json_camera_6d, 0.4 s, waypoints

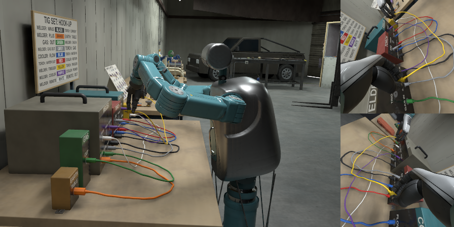R -152 -99 1852, -9 97 24, -46 17 -87, 8, tips 15 33 124, 24 56 126, 6 57 125. L -166 -16 1458, -11 99 2, 45 7 -89, 8, tips 14 -33 124, 25 -56 126, 6 -57 125. Base. Camera 1324, 3 -98 -21
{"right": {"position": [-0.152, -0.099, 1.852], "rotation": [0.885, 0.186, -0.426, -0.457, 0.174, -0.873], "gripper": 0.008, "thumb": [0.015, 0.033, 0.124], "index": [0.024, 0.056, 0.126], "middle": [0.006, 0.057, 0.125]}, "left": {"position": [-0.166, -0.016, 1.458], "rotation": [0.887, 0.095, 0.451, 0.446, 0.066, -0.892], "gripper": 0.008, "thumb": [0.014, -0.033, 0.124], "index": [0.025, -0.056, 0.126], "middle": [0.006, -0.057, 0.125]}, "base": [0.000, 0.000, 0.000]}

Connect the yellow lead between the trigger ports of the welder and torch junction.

{"right": {"position": [-0.180, -0.071, 1.794], "rotation": [0.980, 0.123, -0.157, -0.179, 0.199, -0.964], "gripper": 0.000, "thumb": [0.018, 0.053, 0.117], "index": [0.021, 0.044, 0.122], "middle": [0.005, 0.048, 0.121]}, "left": {"position": [-0.187, -0.003, 1.448], "rotation": [0.972, 0.144, 0.185, 0.183, 0.025, -0.983], "gripper": 0.000, "thumb": [0.017, -0.054, 0.117], "index": [0.021, -0.045, 0.121], "middle": [0.005, -0.047, 0.121]}, "base": [0.000, 0.000, 0.000]}
